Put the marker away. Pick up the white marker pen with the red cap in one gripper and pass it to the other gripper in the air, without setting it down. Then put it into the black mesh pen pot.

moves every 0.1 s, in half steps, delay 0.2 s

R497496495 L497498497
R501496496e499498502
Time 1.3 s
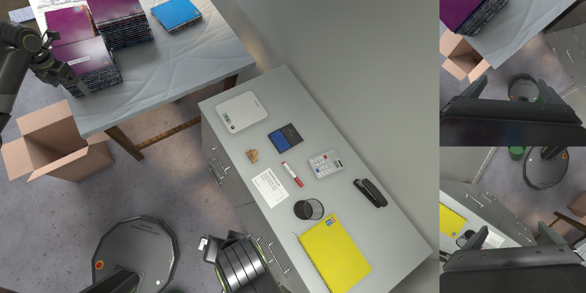C569 R518638235500600500403500526110e540540180 L382658361500600500597500474110e355622295

R510494503503498497500e502508492
R525490516509494492500e502508492
R541486529512490489500e502510492
R558480543515486484500e503518489
R576472554519482479500e505526485
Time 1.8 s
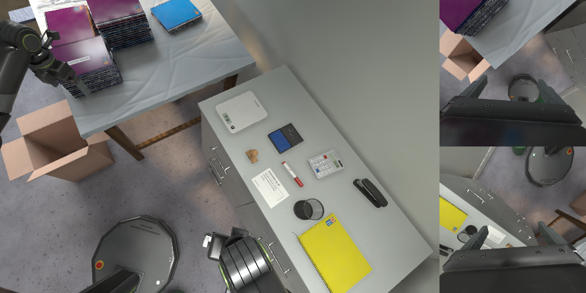C569 R523637240504600505402503522110e540542178 L382658361500600500597500474110e355622295

R590464561521482473500e505534483
R604454563521482466500e507544483
R619444563520480462500e508554486
R628436559518482460500
R634430553515484457500
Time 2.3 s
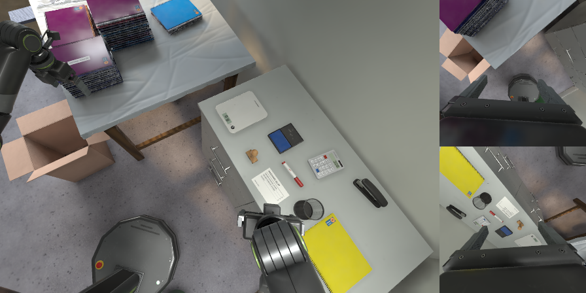C569 R550627258528593526404527507110e542552175 L382658361500600500597500474110e355623295

R637426543509488455500
R638426533504492453500
R634432521499494456500
R626442513491498460500
R613454505484502464500
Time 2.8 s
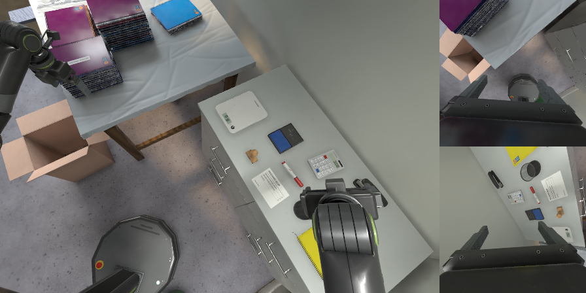C569 R589608271558573536422562499110e544570178 L382658361500600500597500474110e355622295

R597470504477502472500
R580486505471502479500
R560502510465502485500
R540512518461498492500
R519516529458494500500
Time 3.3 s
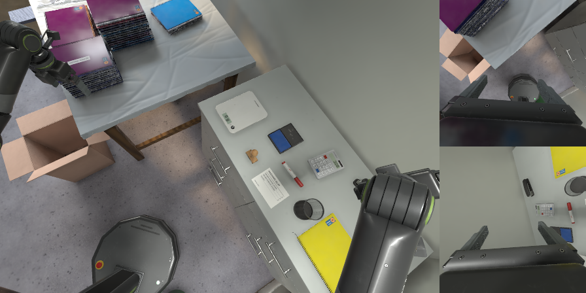C569 R615602273573565520438576482110e543588199 L382658361500600500597500474110e355623295

R499520539457490506500
R481518549454486507500
R467514555453482509500
R456506558457480512500
R449500558459478513500
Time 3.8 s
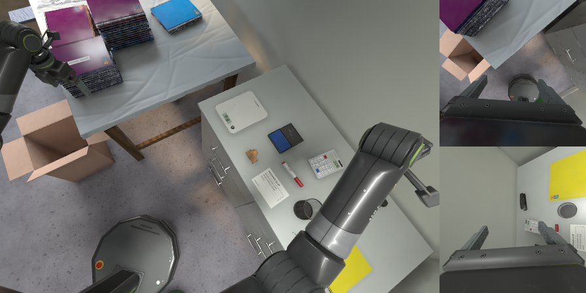C569 R615608286569573499439557445110e536592229 L382658361500600500597500474110e355623295

R446494555461478513500
R443488550463478512500
R445482544468478509500
R450482535472482508500
R456482529477484508500
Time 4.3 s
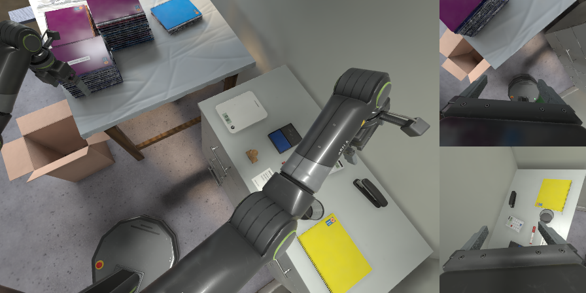C569 R601607301562577485449525418110e526585252 L382658361500600500597500474110e355623295

R465484521482488505500
R473486513489492503500
R482492505493494502500
R490496499
hold
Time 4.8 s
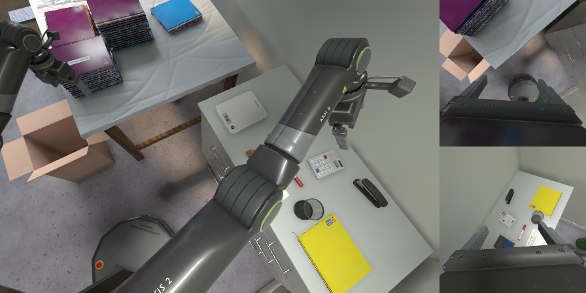C569 R593603307560577479457509410110e520580259 L382658361500600500597500474110e355623295

hold
hold
L514496494498502493500
L539490489494506486500
L571478480489510476500
L597466471485514466500
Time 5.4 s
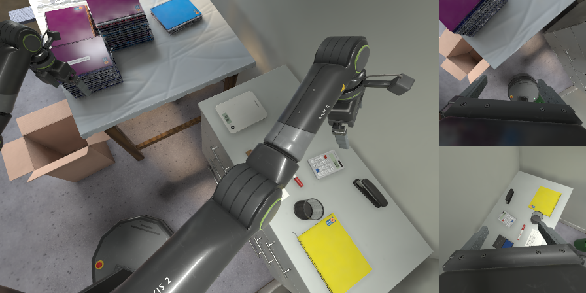C569 R593603307560577479458508410110e520580260 L384657360503600498596496473110e357622295

L609458464483516459500
L611450458481514459500
L607444455481514459500
L604440452479514458500
L601434449477514458500
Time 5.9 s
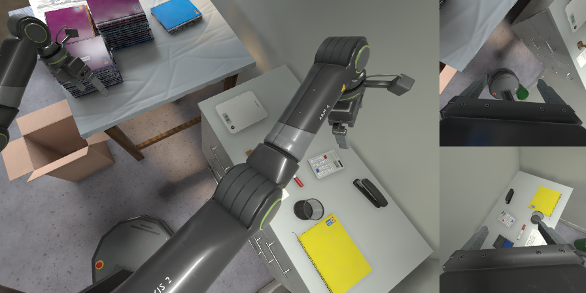C569 R594604307560577479457509410110e520580260 L413647352535592481585461464110e365617298

L599430448477514458500
L594426445475514459500
L590422444473512458500
L584416442473512457500
L580412441471512456500
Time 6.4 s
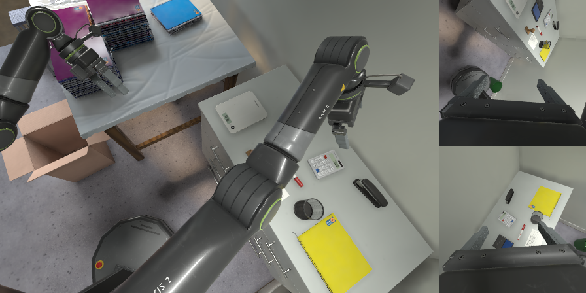C569 R593604307560577479457509410110e520580260 L441628339562565457557424467110e374611299

L574410441465514456500
L570404442463514456500
L560404445461512455500
L548406450461512457500
L534420462465510464500
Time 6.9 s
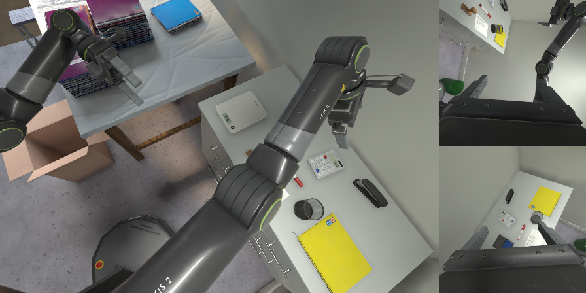C569 R593604307560577479457509410110e520580260 L464603323573518435516402490110e385605297

L523436471471508472500
L510456480479506479500
L502472486487504488500
L498486491493502494500
hold
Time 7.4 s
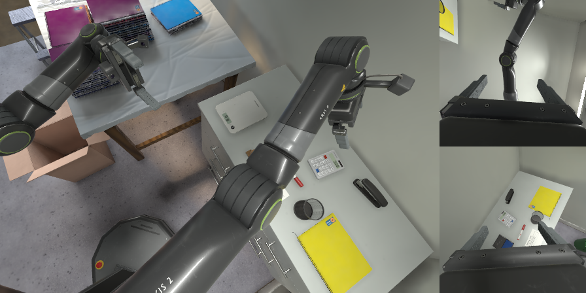C569 R594604307560577479457509410110e520580260 L473586316568480429489402518110e391601295

hold
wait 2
L493500494
R495502494e495494509 L493504494e503494505
R495510494e495502509 L493510494e503500505
R495516494e495508509 L495516496e503506505
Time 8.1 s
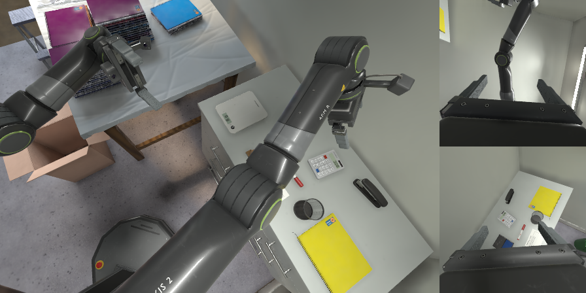C569 R594604307560577479457509410110e520581260 L473586316567477429487403519110e392602295

R493522494e495514509 L495522496e503510505
R493530496e493520508 L495530496e503518505
R495536496e493526508 L495536494e503524505
R495540494e496532507 L493540494e503530505
R493544494e496536507 L493544494e503530505
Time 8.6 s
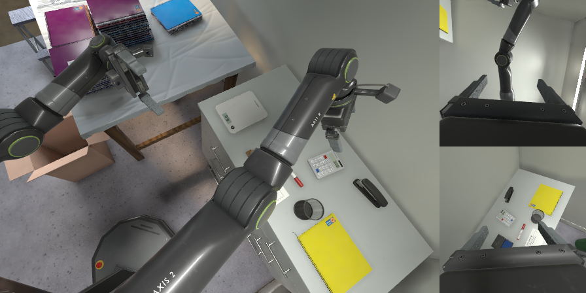C569 R594612307560577479457509410110e520589260 L473594316567477429487403519110e392610295

R493550494e494538507 L495550494e503530505
R495550496e494538507 L495550494e503530505
R495546496e493534508 L493546494e503530505
R493544494e496534507 L493544494e503530505
R493540494e496532507 L495540494e503528505
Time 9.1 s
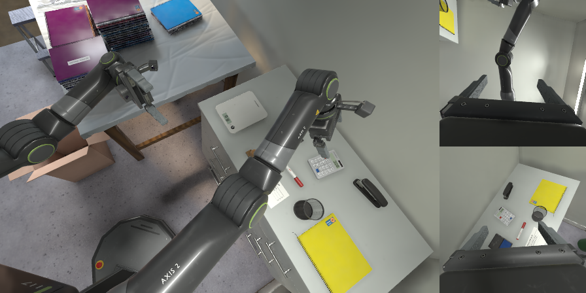C569 R594626308560577479457509410110e520602260 L473608316567477429487403519110e392622295

R495538494e495532509 L495538494e503528505
R495538494e495530509 L495538494e503530505
R495540494e496532507 L493540496e503530505
R495540496e496534507 L493542496e503530505
R495542496e496534507 L495542496e503530505
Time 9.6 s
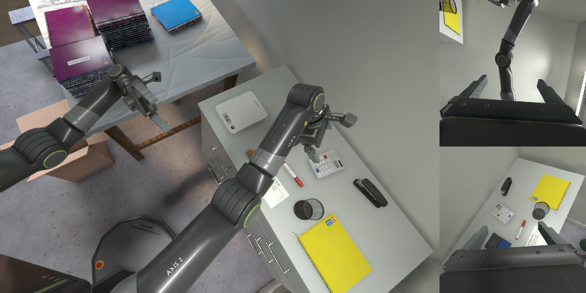C569 R594639307560577479457509410110e520614259 L473620316567477429487403519110e392635295

R493542496e496534507 L495542494e503530505
R493538494e496532507 L495538494e503530505
R495540494e496532507 L495540494e503532505
R495542494e496534507 L495542494e503532505
R495542496e496534507 L495542494e503532505
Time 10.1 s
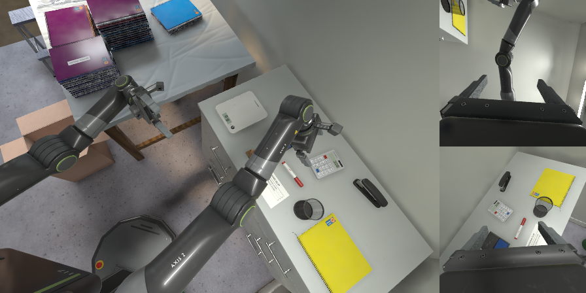C569 R593651307560577479457509410110e520627260 L473633316567477429487403519110e392647295

R495542496e496534507 L495542494e503532505
R495542496e496534507 L495542496e503532505
R495542494e496536507 L495542496e503532505
R495542494e496534507 L495542494e503532505
R495540494e496534507 L495540494e503532505
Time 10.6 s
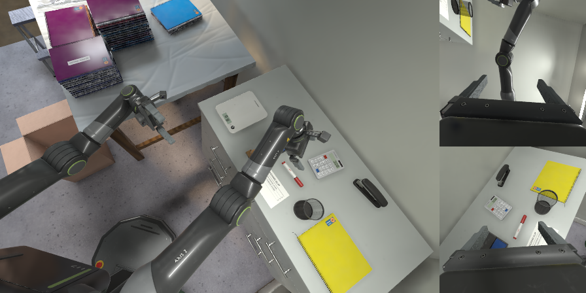C569 R593664307560577479457509410110e520639260 L473645316567477429487403519110e392659295

R495540496e496534507 L495540494e501532504
R495538496e496532507 L495538496e501532504
R495540496e496534507 L495540496e501534504
R495542496e496536507 L495542496e501534504
R495542494e496536507 L495542494e501534502
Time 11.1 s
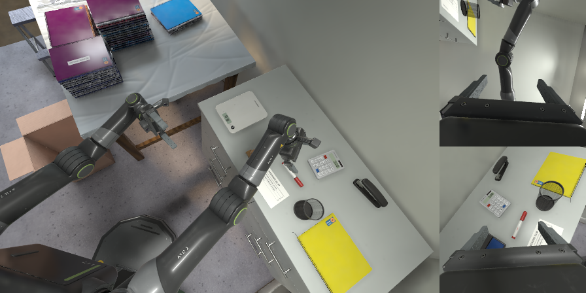C569 R593676307560577479457509410110e520651260 L473657316567477429487403519110e392671295

R495542494e496536507 L495542494e503534503
R495542496e496536507 L495542494e503532503
R495540496e496534507 L495540496e503532505
R495540496e496534507 L495540496e503532505
R497538495e496534507 L495540496e501534504
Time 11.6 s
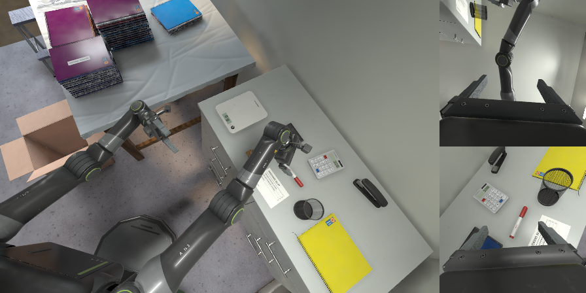C569 R593688307560577479457509410110e520664260 L473670316567477429487403519110e392684295

R497534495e496532507 L495536494e501534502
R495528496e496528507 L497528495e501532504
R495522496e496520507 L497522497e503520505
R495514496 L495516496e501508504
R495508494 L495510496e502498501
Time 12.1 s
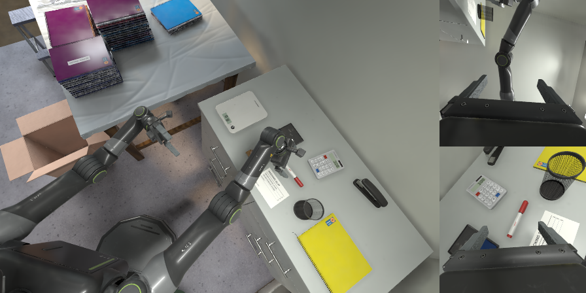C569 R593698307560577479457508410110e520674260 L473680316567477429487403519110e392695295

L495504494
R497500497
hold
hold
hold
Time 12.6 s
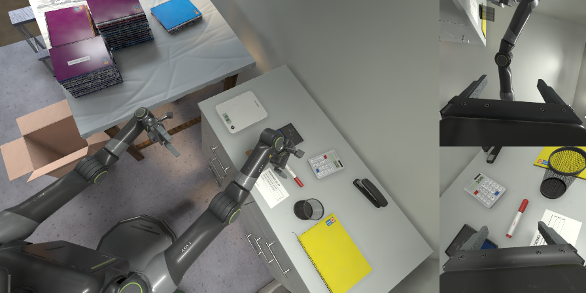C569 R593699307560577479457509410110e520675260 L473681316567477429487403519110e392696295

R500508494500500500460
R503518490500502500460
R508530488501502498460
R510538488501502498460
R512542487500502500460
R510538488500500500465
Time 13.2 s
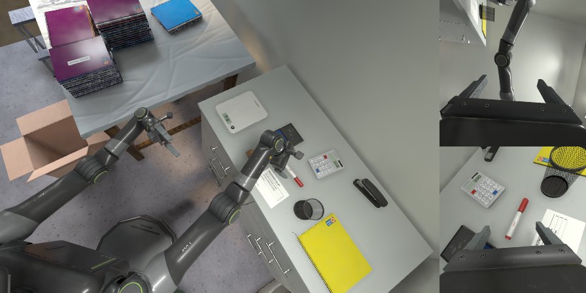C569 R595705306560577478456509410086e520678259 L473681316567477429487403519110e392696295

R508530488501500498500
R505524489501502498500
R500516492
R498508493
hold
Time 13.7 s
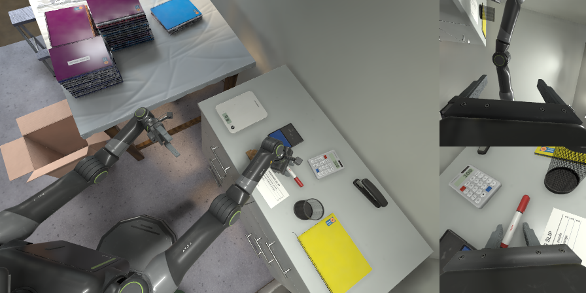C569 R599714304560577477455509411043e520679259 L473681316567477429487403519110e392696295

hold
hold
R495500494500500500460
R495500494500500500460
R495500494500500500460
hold
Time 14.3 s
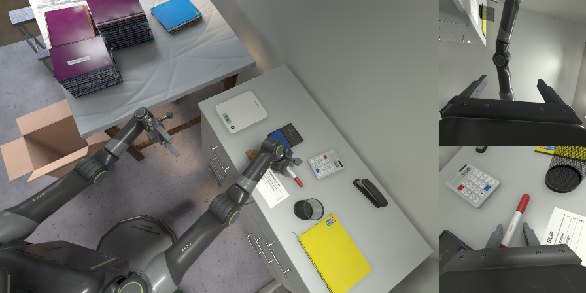C569 R599715304560577477455509411043e520678259 L473681316567477429487403519110e392696295

R497498497502500499470
hold
hold
hold
R495488496
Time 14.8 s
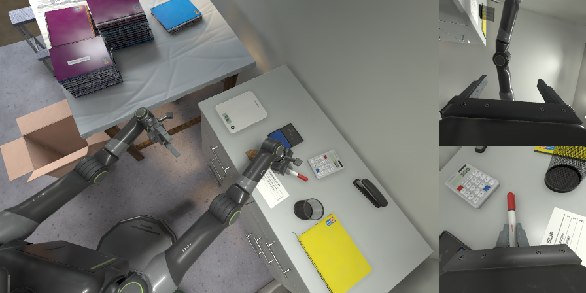C569 R599715304560577477455509411015e520679259 L473681316567477429487403519110e392696295

R495470496500498500500
R487448502508494502500
R474430511520486508500
R460428521531476514500
R445430531539466516500
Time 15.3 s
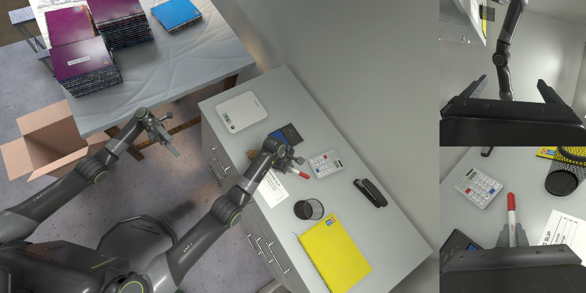C569 R597705306559580487460514410015e523680255 L473681316567477429487403519110e392696295

R428436539542458515500
R411436540542450515500
R397436536538444512500
R384434530534440510500
R374436523529438509500
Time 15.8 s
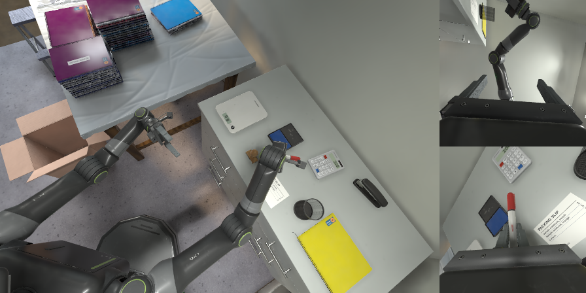C569 R576687316543582539495545411015e533686239 L473681316567477429487403519110e392696295

R368440515525438506500
R363448505522438504500
R360456493516436503500
R360464481512436502500
R361474471510436501500
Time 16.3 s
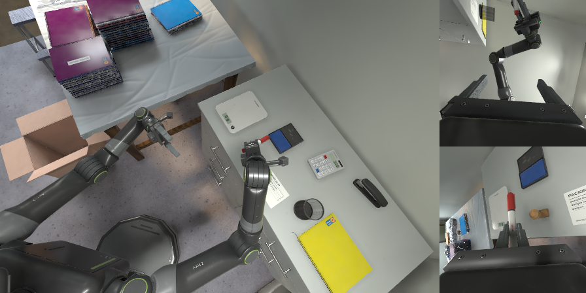C569 R540673318506571570540563433015e538685228 L473681316567477429487403519110e392696296

R362482459506436500500
R366492447502436499500
R371502436500436500500
R380508426498438499500
R397512425496446499500
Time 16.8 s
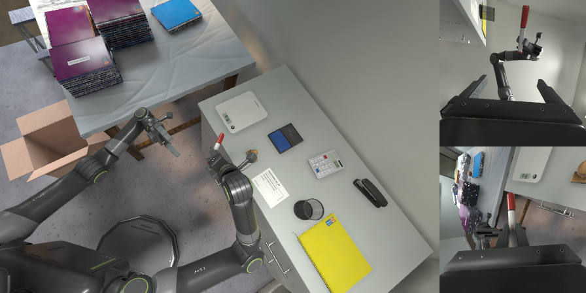C569 R503670306465568564570565470015e540685222 L473681316567477429487403519110e392696296

R420514432494454498500
R443512447494466498500
R463508464496478501500
R481504480498488501500
R493500489
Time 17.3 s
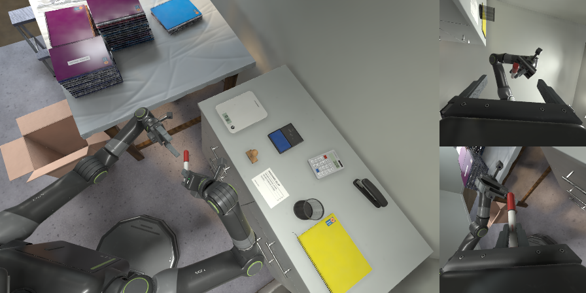C569 R484674290445571544578563496015e540686221 L473681316567477429487403519110e392696296

hold
hold
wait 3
R494496498
hold
hold
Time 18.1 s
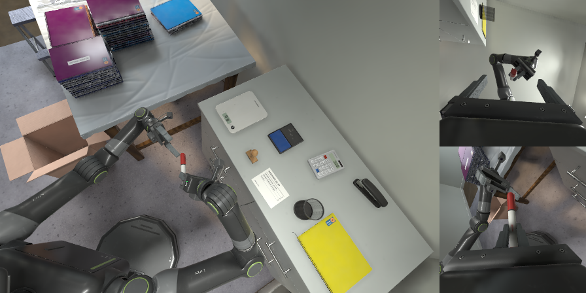C569 R483674289444571543577563497015e540686220 L473681316567477429487403519110e392696296

hold
L517488472500500500460
L534480450500500500460
L537480446500500500460
L530484457
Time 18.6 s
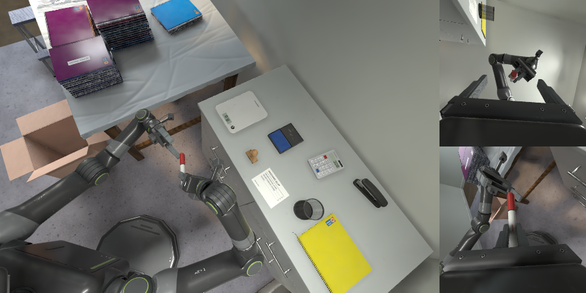C569 R483674289444571543577563497015e540686220 L477679311567477429488403519110e394699292

L519490470500500500460
L510494482500500500460
L503496490500500500460
L497496495501500498460
L497496497501500498460
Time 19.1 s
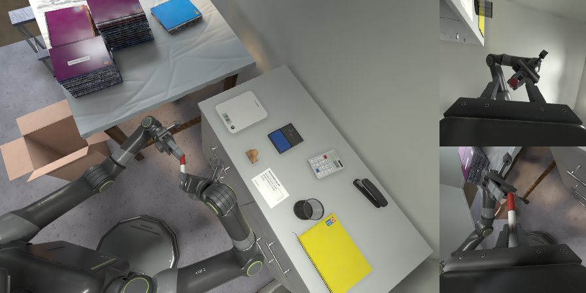C569 R483674289444571543577563497015e540686221 L483677304567478429488403519043e398701288

L497498497500500500472
hold
hold
R496498499501500498540
R496498499501500498540
R498498499500500500540
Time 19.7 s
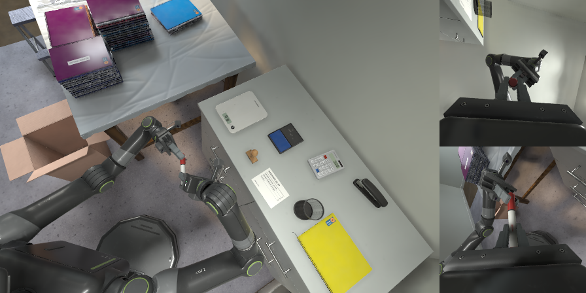C569 R483674289444571543577563497015e540686221 L483677304567477429487403520017e398701288

R499496498500500500540
R499496498501500498540
R496498499501500498540
R496500499502500501540
R499498498502500501540
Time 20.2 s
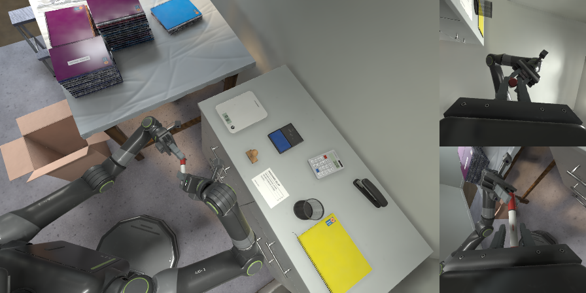C569 R483674289444571543578563497045e540686221 L483677304567477429488403519017e398701288

R499498498500500500540
R497498497500500500540
R496498499500500500528
hold
hold
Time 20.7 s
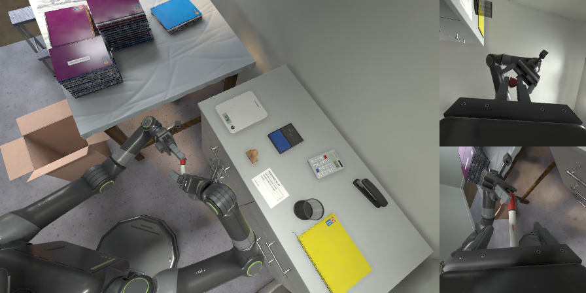C569 R483674289444571543577563497104e540686221 L483677304567477429488403519017e398701288

hold
R506492495
R518482489499502498500
R548482492498514493500 L501492496511498499500
R589492502493534488500 L511484499526496495500
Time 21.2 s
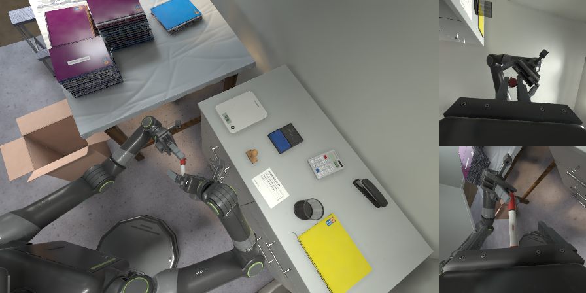C569 R485672288445571543578563496110e541683219 L483677304567477429488403519017e398701288

R620508511491548481500 L518474501542494492500
R629528516490556476500 L524468503555492489500
R630540512492560472500 L525464506562494489500
R629542501492558470500 L523458507566496489500
R629542489492556470500 L520456508567496487500
